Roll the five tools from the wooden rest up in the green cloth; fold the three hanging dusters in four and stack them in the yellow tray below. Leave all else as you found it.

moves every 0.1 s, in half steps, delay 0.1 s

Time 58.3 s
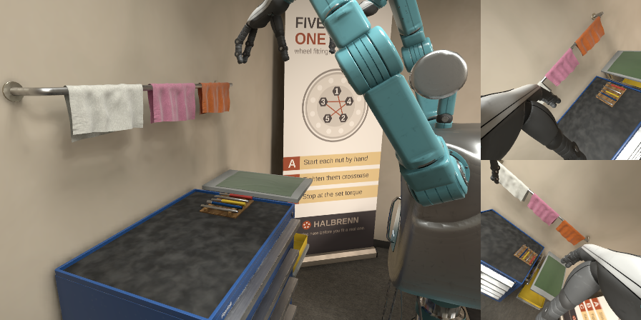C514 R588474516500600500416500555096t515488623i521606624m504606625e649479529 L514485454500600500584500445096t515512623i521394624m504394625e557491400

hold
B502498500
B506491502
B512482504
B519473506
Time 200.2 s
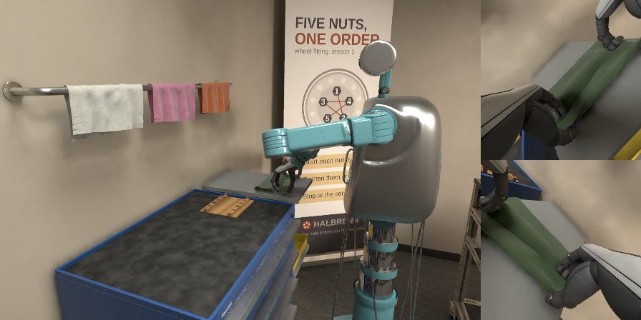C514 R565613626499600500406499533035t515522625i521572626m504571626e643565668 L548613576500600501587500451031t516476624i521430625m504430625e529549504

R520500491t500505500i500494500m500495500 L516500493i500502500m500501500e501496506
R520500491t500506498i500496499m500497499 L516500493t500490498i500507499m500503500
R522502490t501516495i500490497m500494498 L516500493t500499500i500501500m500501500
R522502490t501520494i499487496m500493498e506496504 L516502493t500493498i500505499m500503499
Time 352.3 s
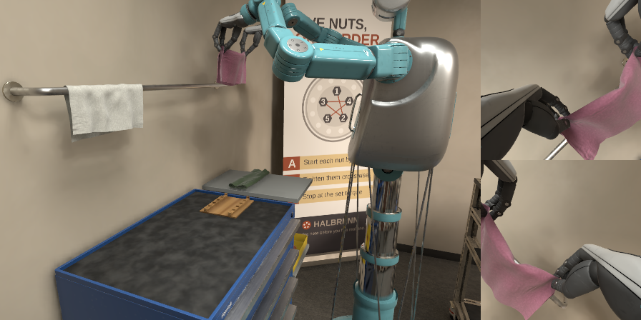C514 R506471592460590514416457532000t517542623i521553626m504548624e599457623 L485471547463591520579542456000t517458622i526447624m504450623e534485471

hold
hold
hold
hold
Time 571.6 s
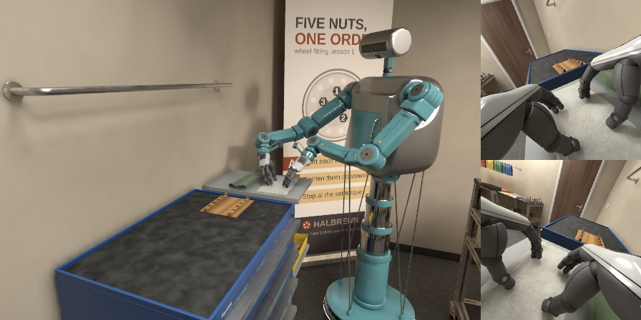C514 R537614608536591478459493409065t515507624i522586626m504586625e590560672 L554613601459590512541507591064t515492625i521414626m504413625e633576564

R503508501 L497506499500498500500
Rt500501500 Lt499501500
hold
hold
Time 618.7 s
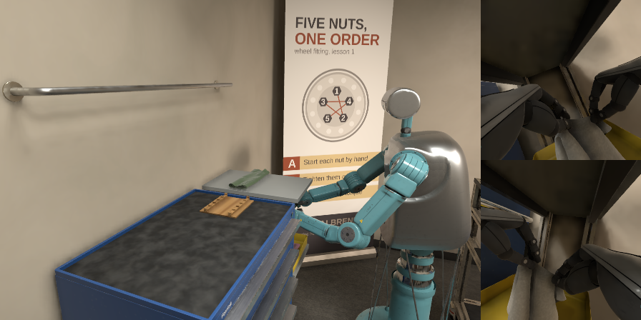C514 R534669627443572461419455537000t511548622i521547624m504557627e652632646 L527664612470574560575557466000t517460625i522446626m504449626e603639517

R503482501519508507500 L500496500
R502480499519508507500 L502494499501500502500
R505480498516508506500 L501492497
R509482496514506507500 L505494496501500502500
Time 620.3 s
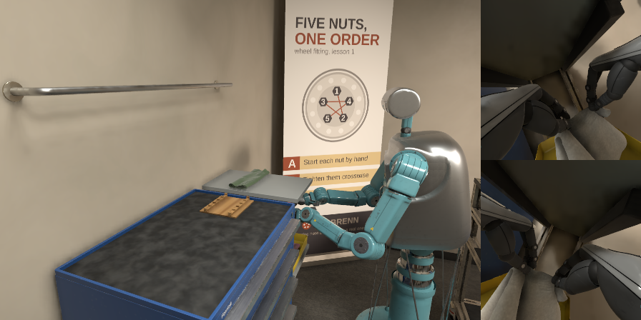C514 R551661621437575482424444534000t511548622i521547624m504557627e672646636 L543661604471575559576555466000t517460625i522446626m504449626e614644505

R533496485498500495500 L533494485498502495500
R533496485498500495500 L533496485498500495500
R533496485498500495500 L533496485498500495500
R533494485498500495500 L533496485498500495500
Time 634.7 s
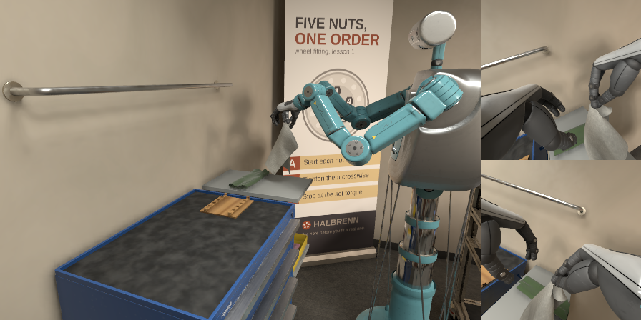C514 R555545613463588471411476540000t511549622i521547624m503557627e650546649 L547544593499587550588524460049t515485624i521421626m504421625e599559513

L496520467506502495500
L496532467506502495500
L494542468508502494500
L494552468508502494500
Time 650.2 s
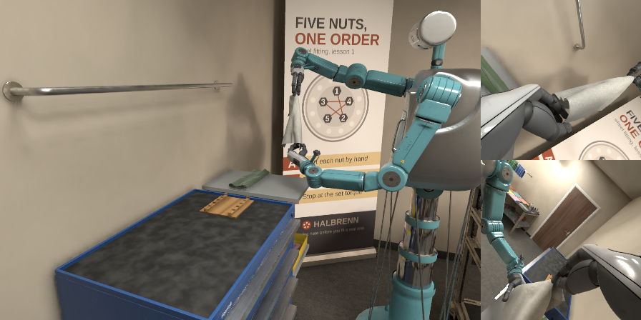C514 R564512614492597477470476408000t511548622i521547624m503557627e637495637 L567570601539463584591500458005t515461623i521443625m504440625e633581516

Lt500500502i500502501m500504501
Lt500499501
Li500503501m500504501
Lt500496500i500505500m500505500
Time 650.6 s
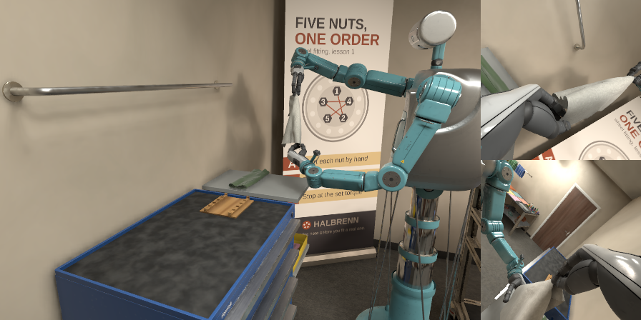C514 R564512614492597477470476408000t511548622i521547624m503557627e637495637 L567570601539463584591500458001t515460624i521445625m504444626e633581516

Li500506499m500506499
Lt500495500i500506499m500506500
Lt500494500i500506499m500505500
Lt500494498m500502499
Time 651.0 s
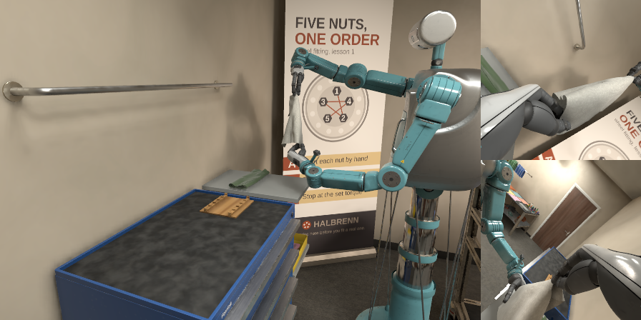C514 R564512614492597477470476408000t511548622i521547624m503557627e637495637 L567570601539463584591500458000t515460625i521448626m504450626e633581516

Lt501482493i498513495m501506496
Lt503469488i497520491m501511495
Lt504466486i497521490m501512495
Lm501511495
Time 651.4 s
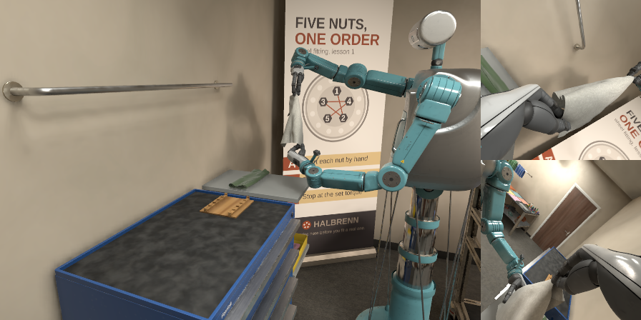C514 R564512614492597477470476408000t511548622i521547624m503557627e637495637 L567570601539463584591500459000t515459626i521450626m504453625e633581516

Lt503467486
Lt503467485
hold
hold
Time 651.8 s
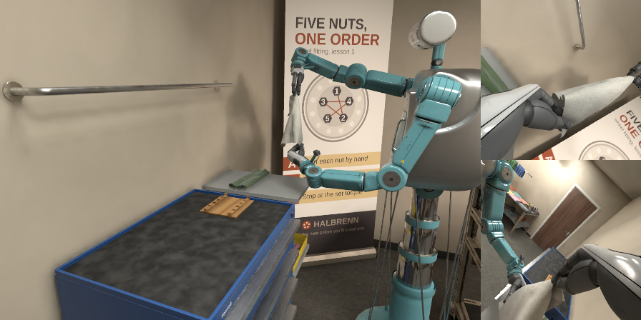C514 R564512614492597477470476408000t511548622i521547624m503557627e637495637 L567570601539463584591500459000t516458626i522449626m503455624e633581516

hold
hold
R501502502500502500500 L499500498498500501500
R502504504499504498500 L500498496495498502500
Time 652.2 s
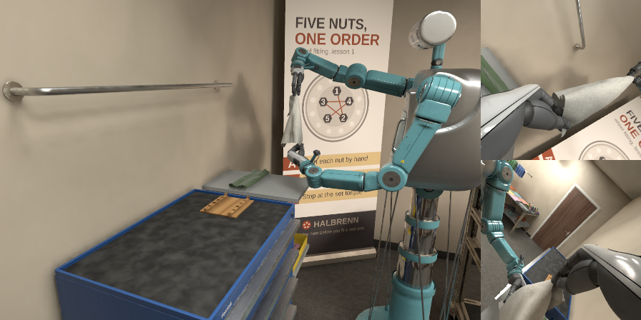C514 R564512614492597477469476408000t511548622i521547624m503557627e637496638 L567570601539463585591500459000t516457626i522449626m503455624e633581516

R503506507499506498500 L500498491491496504500
R505508511497508499500 L503496488489496505500e497502464
R507512515497512499500 L505494482485496507500e491500447
R507516516498514496500 L504494480482496508500e486496436
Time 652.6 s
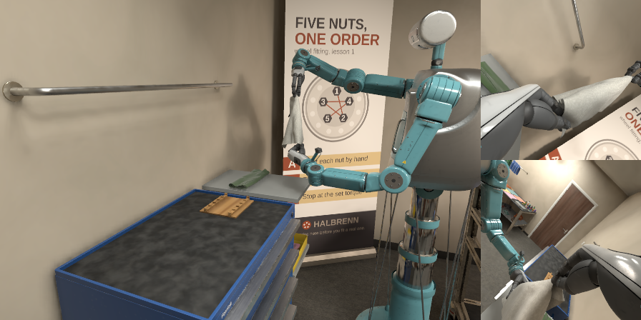C514 R565514616492597477463475410000t511548622i521547624m503557627e638503644 L568570599537472588592500461000t516457626i522449626m503456624e632582508

R508520518498516495500 L505496478477494513500e487494431
R511522519496518495500 L506494473475494513500
R512522521496518495500 L506490473475492513500
R512522521498520496500t505509497i499496498 L506492475474492512500
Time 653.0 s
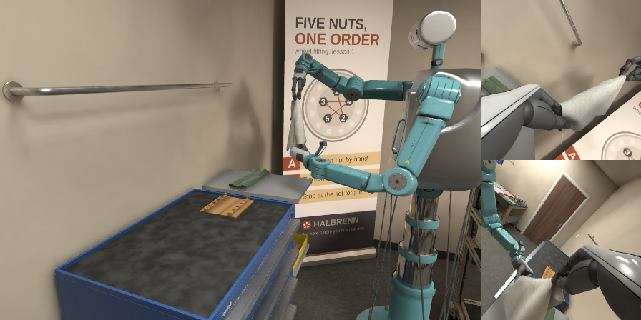C514 R567519620492597476451475416000t511548622i521547624m503557627e642512652 L569569594535491593594502466000t516457626i522449626m503456624e629580493

R512524521498520496500t505507497i499497498 L506492475476492511500
R511526519496518495500t505509497i499496498 L506490475474494512500
R508526518496518495500t505507498i499497499 L508488479474494512500
R508526518496518495500 L508486479476494511500
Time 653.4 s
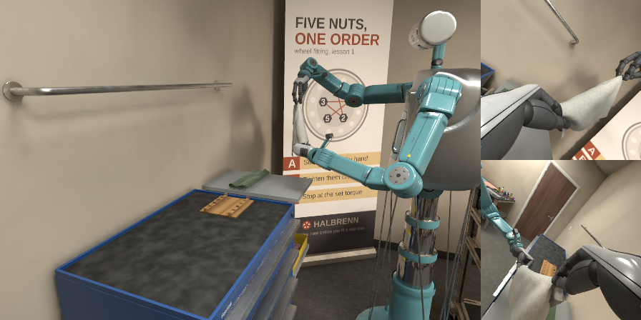C514 R569524624492597475439475425000t511549622i521547624m503557627e646520658 L570568589529512595595504470000t516457625i522449626m503456624e621571478

R512528517497518497500 L509486481475492509500e506494480
R513528518497520497500 L507486481474492510500
R512528517497520497500 L505484482472490511500
R510528513496518495500 L503484483474490510500
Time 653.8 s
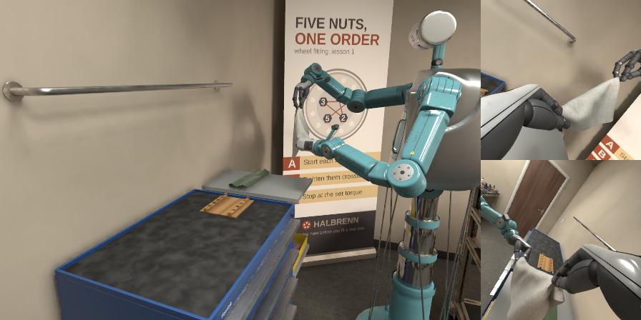C514 R572530628490596474428475435000t511549622i520547624m503557627e652527663 L571566585522531592597506475000t516457625i522449626m503456624e623571475

R510530513496518495500 L504486485474490510500
R510532513497518497500 L507484486473492508500
R509532511497520497500 L508482488473492508500
R511532510497520497500 L506482489473492508500
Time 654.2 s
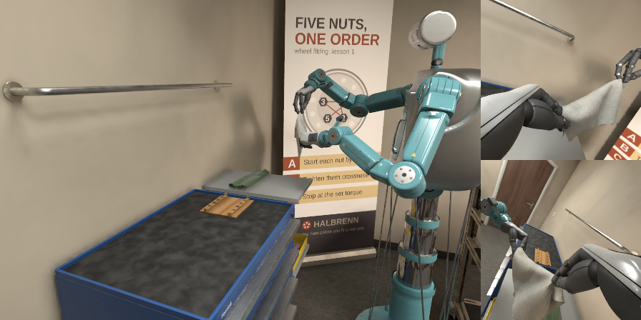C514 R574536630489596473419475446000t511549622i520547624m503557627e657534666 L572563581513550586598508480000t515457625i522449626m503456624e623572477

R512532508497518497500 L507484490473492508500
R510534508497518497500 L507482492473490508500
R510534507495518498500 L508482494473490508500
R511534504495520498500 L506482495473492508500
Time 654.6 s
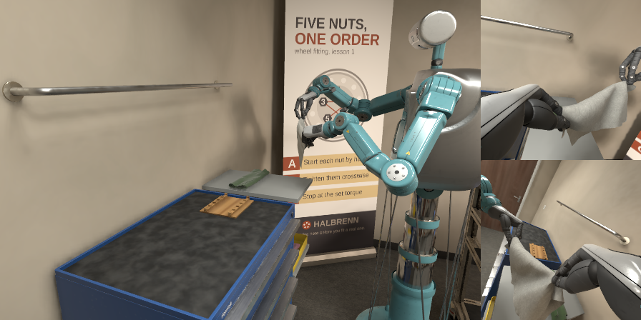C514 R576543632487595471412475459000t511549622i520547624m503556627e663540669 L573560579504566575598510485000t515456625i522449626m503456624e618571481

R511534504495520498500 L507482497472492506500
R510534502495518498500 L507482497474490505500
R510530502497516497500 L507482497476490504500
R510528502497514499500 L505484498477492504500
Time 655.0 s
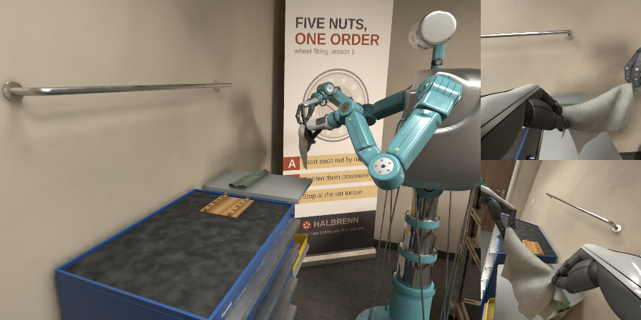C514 R578550632484594470407476472000t511549622i520547624m503556627e669545670 L575557577496579561599512490000t515456625i522449626m503456624e611568488

R507524501497512499500 L504488500480494505500
R504518500497510499500 L504492500484496503500
R503512501498508501500 L502494499490496502500
R503508501 L502496499494498501500
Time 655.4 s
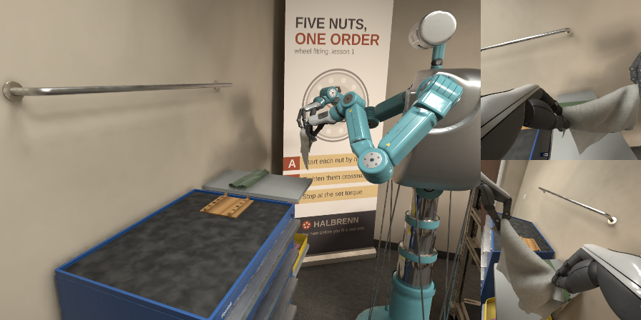C514 R579554633482594470405475480000t511549622i520547624m503556627e672548670 L575555577492585552599514492000t515456625i522449626m503456624e606565494

R502504499499502498500
hold
hold
hold
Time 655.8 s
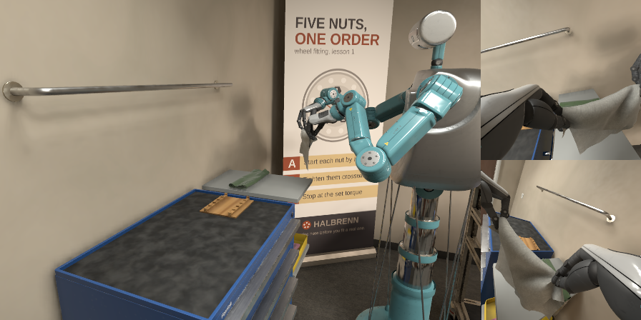C514 R579555632483594469405476481000t511549622i520547624m503556627e672549670 L575555577492586551599514492000t515456625i522449626m503456624e605565495

hold
hold
hold
hold
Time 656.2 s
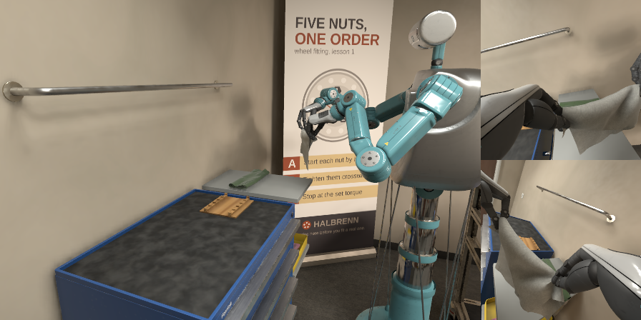C514 R579555632483594470405476480000t511549622i520547624m503556627e672548670 L575555577492586551599514492000t515456625i522449626m503456624e606565495

hold
hold
hold
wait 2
R499504503 L501502502498498501500
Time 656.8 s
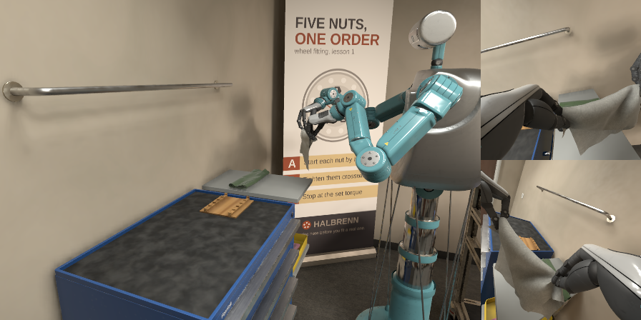C514 R579555632483594470405476480000t511549622i520547624m503556627e672548670 L575555577492586551599514492000t515456625i522449626m503456624e606565495

R497506503503500501500 L502506505
R494512507 L506512508499496503500
R491516509503500501500 L509516511499494503500
R486522513505498502500 L512522517499492503500
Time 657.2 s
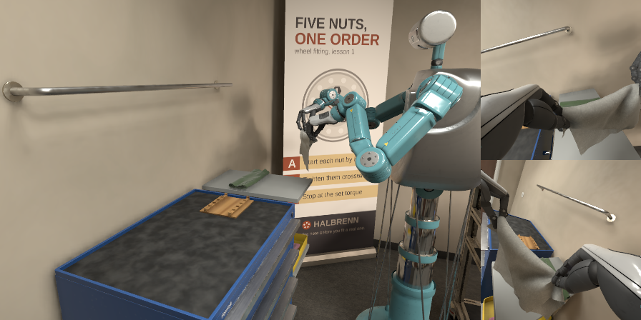C514 R578557634482594471405476480000t511549622i520547624m503556627e672549669 L576557578489586550599515495000t515456625i522449626m503456624e607566496

R482526515505498502500 L514526520499490503500
R480530518505498502500 L517532523499488503500
R478534519507498501500 L518534525497488503500
R478534519508498503500t505508497i500495498 L518536525497488503500e515512524
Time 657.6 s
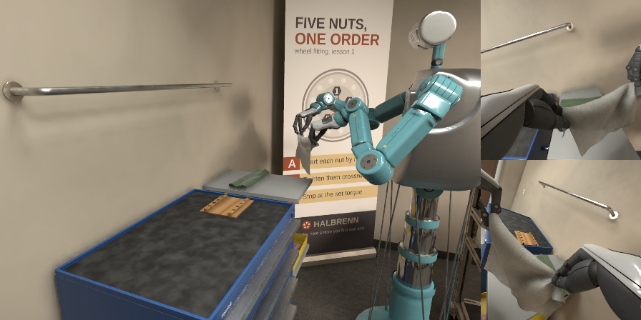C514 R574563638482595475406476477000t511549622i520547624m503556627e671550668 L579563583484586547598517503000t515456625i522449626m503456624e610570502

R480534520508498503500t505511496i500494497m501491496 L516536526498488505500
R482536519507498501500t505509496i499495497 L514538522500490504500
R485538516505500502500t505507497i499497498m501492496 L514538520499492503500
R486538513 L509540516498492501500
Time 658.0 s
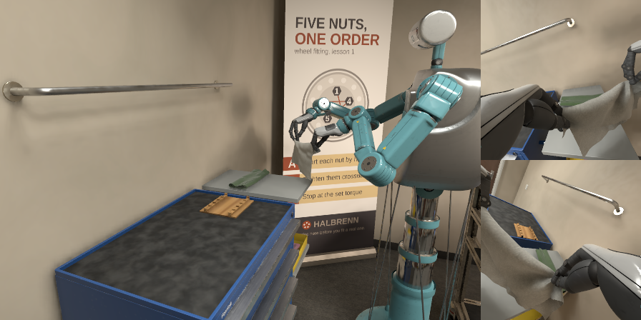C514 R570571642481596479406475475000t511549622i521547623m503556627e670551666 L582571588477586546597521511000t516457625i522449626m503457624e614572505

R489540509503502503500 L510546513497494499500
R493542508 L504542509
R495542504502502504500 L501544506e508506490
R495538502500502504500 L496542502
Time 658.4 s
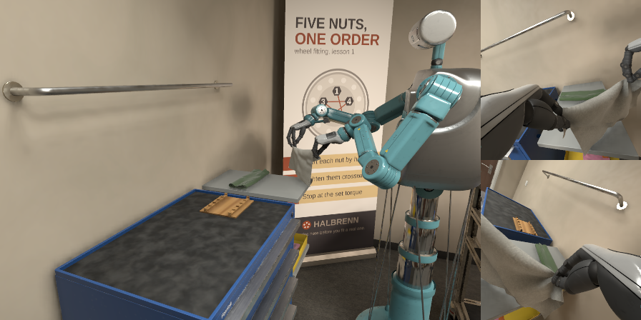C514 R568580643479596481407474476000t511549622i521547623m503556627e671554665 L583580590476586544597521513000t516457625i522449626m503457624e618575505

R494536501499504503500 L491538500
R488528499499506503500 L488532497
R484524494500506504500 L482526495
R477518493498506505500 L477518493500502500500
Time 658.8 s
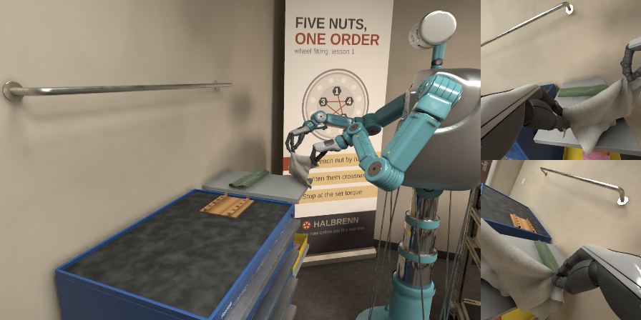C514 R566586643476595481406472479000t511549622i521547623m503556627e671556662 L581587590476586544597520513000t516457625i522449626m503457624e619575502

R474512490498506505500 L472512491
R469508490501508506500 L468508488500504500500
R468506488501508506500 L466506487
R466504489500506504500 L466504487500504500500
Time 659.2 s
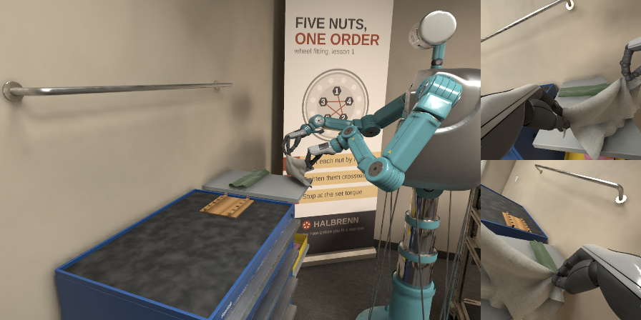C514 R559588641471594481407468484000t511549622i521547623m503556627e667557658 L574590587477587544597520511000t516457625i522449626m503457624e617574498

R466506487499506503500 L466506489500504500500e482486480
R466508489499504503500 L464508488501504502500
R466510489499504503500 L464510488500506500500
R467512491 L466510489500506500500
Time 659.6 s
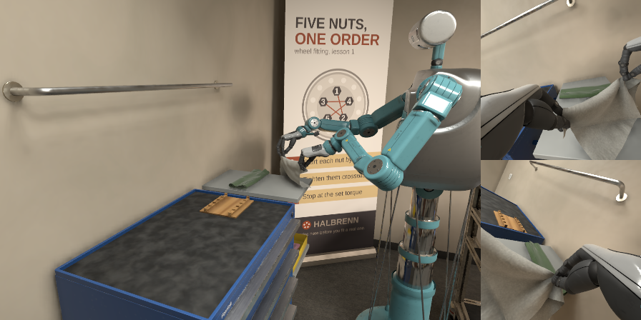C514 R552590639469593482407466487000t511549622i521547623m503556626e661556653 L567591585478586545598521507000t516457625i522449626m503457624e613571494

R469514490 L467514491500506500500
R473514488 L467516491500508500500
R475518489 L467518491500508500500
R477520488 L472520491500508500500
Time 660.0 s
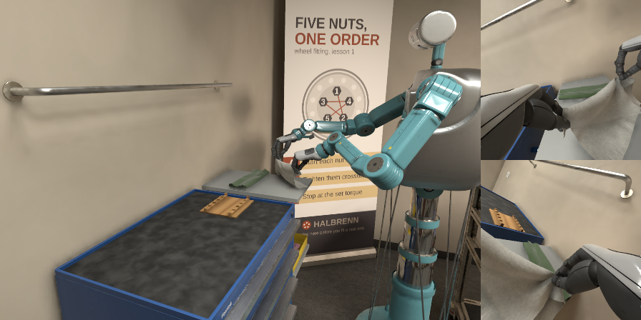C514 R546593636468593482407466487000t511549622i521547623m503556626e655553648 L560595583481587546598521502000t516457625i522449626m503457624e612569491

R482520489 L474522492500508500500
R483520488 L474524492500508500500
R486520489 L474526492500508500500
R489520490 L477528493500506500500
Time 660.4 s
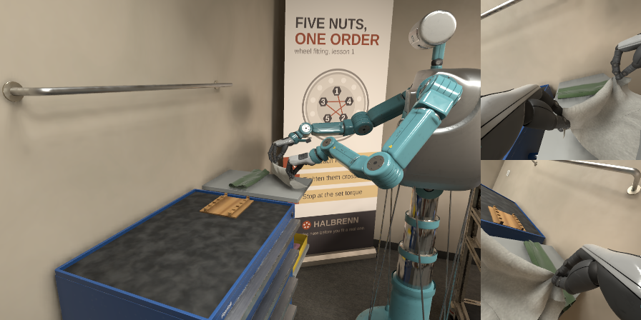C514 R542598634468593482407466487000t511549622i521547623m503556626e650551642 L554600582484587547598521496000t516456625i522449626m503457624e610567488

R491518489 L479530492500506500500
R493514490 L482528495500506500500
R496512491 L485526496501506502500e493492494
R497510493 L488522497501506502500e494492496
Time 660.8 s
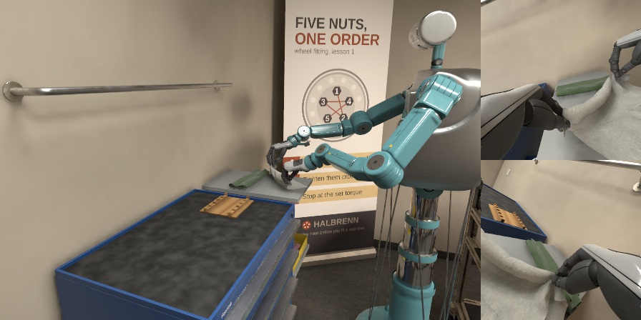C514 R541601632468593482407466487000t511549622i521547623m503556626e648550639 L551606580485587548597521492000t516456625i522449626m503457624e610567487

R498508495 L489516496500504500500e497496497
R498506496 L492512497
R499506498 L496508500500502500500
hold
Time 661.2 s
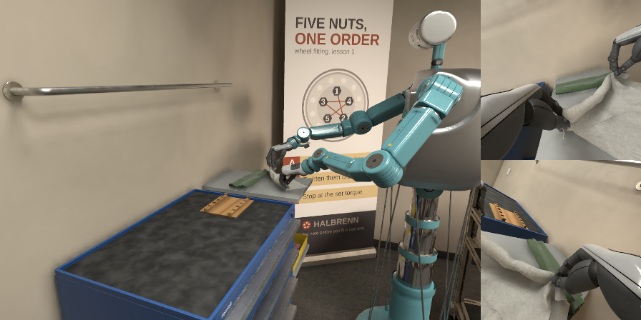C514 R540602631468593482407466487000t511549622i521547623m503556626e647550637 L549608580486587548597521490000t516456625i522449626m503457624e609566487

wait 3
Rt505506498i500497499m501493497
Rt504499500i500504501m501498498
Rt504484502i501511502m501508499
Rt504478503i501520503m501511499
Rt505478503i501523503m501512499
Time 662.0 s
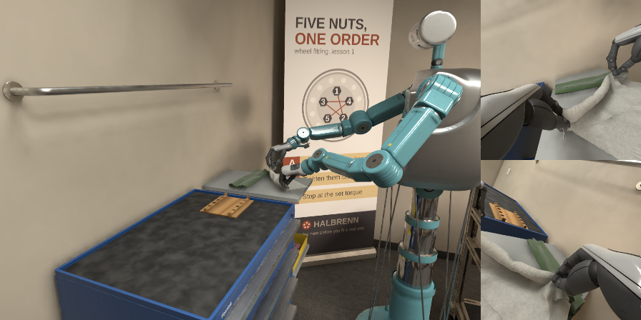C514 R540602631468593482407466487005t513539623i522555625m504562625e647549637 L549609580486587548597521490000t516456625i522449626m503457624e609566487

Rt502482501i500516501m500510500
Rt500491500
Ri499502499m500502500
hold
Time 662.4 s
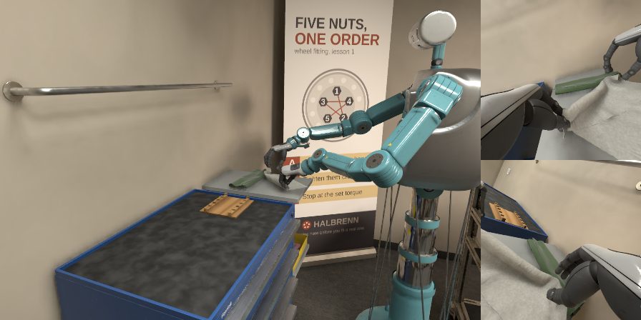C514 R540602631468593482407466487034t515523625i522571626m504572625e647549637 L549609580486587548597521490000t516456625i522449626m503457624e609566487

hold
hold
R500502500
hold
R499504498
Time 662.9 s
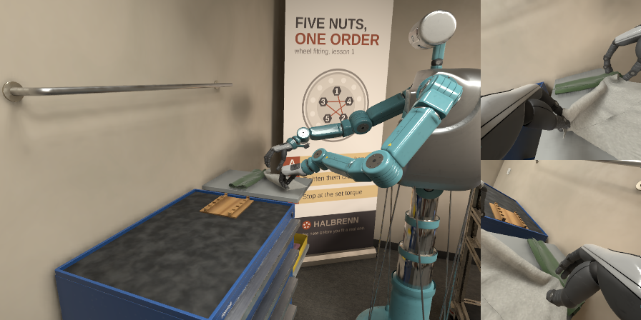C514 R540603631468593482407466487034t515522625i521571625m504571625e647549637 L549609580486587548597521490000t516456625i522449626m503457624e609566487

R500504500
R500504500
R500504500
R500504500
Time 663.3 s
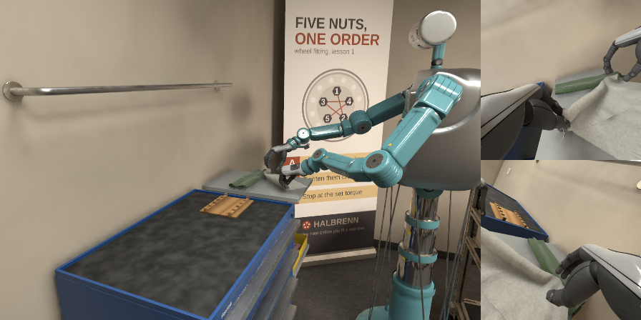C514 R540604630468593482407466487034t515522625i521571625m504571625e646549636 L549609580486587548597521490000t516456625i522449626m503457624e609566487

R501504502
R501502502501502502500
R505498502t500498500i500502500m500502500
R512490503503506501500t500495500i500505500m500505500
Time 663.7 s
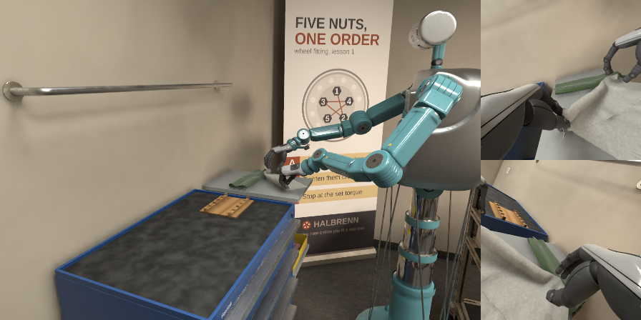C514 R541604631467593482407465488035t515522625i521571625m504571625e648551637 L549609580486586548597521490000t516456625i522449626m503457624e609566487

R517484499503508501500i500505500e536528536
R527480492502512505500e549536539
R533478490503514507500e552540532
R524484494501510506500e533518529
